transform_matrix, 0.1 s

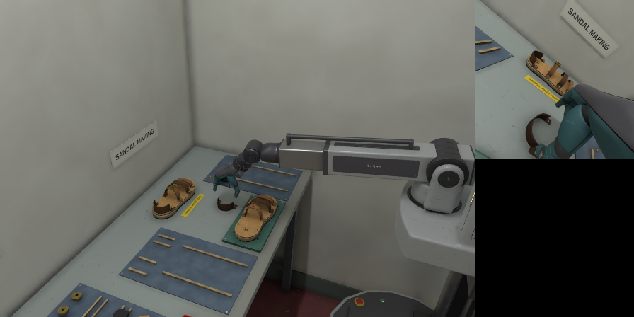R 769 61 877, 0 0 -100, 100 -4 0, 49, tips 15 1 122, 15 94 121, 6 36 87, -8 32 78, -18 32 70. Base. Camera 229 1168 1758, 34 -79 -51, -92 -40 0
matrix: 0.036 0.999 0.005 0.769 0.999 -0.036 0.003 0.061 0.003 0.005 -1.000 0.877; gripper: 0.049; thumb: 0.015 0.001 0.122; index: 0.015 0.094 0.121; middle: 0.006 0.036 0.087; ring: -0.008 0.032 0.078; little: -0.018 0.032 0.070
base: 0.000 0.000 0.000

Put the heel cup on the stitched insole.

matrix: 0.036 0.999 0.005 0.769 0.999 -0.036 0.003 0.060 0.003 0.004 -1.000 0.873; index: 0.015 0.093 0.122; ring: -0.008 0.031 0.078; little: -0.018 0.032 0.071
